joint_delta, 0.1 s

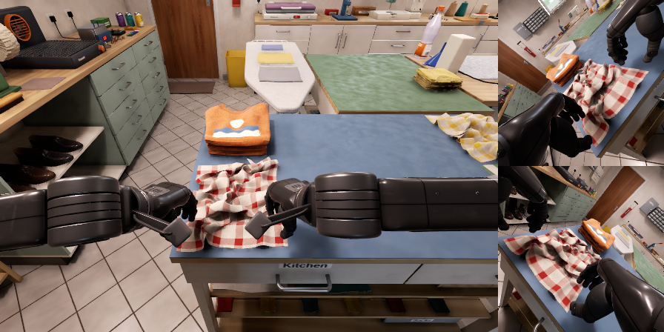R joints 95 40 -87 132 50 -81 77, 425 -61 931, 9 3 -100, 95 31 9, 36, tips 15 22 125, 21 73 125, 4 72 125, -13 73 122, -28 75 109. L joints 89 55 -81 137 52 -77 66, 416 132 930, 9 -3 -100, -94 32 -9, 35, tips 15 -22 124, 21 -72 125, 4 -73 125, -13 -73 122, -28 -75 109. Torso joints 230. Base. Head 0 34. Camera 131 1 1327, 76 0 -65, 0 -100 0

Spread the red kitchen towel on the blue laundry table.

R498497498502497497504501t500500500i500501500m500500500r500500500l500500500 L496502499504496499506501t500501500i501500500m500500500r500500500l500499500 B500500500
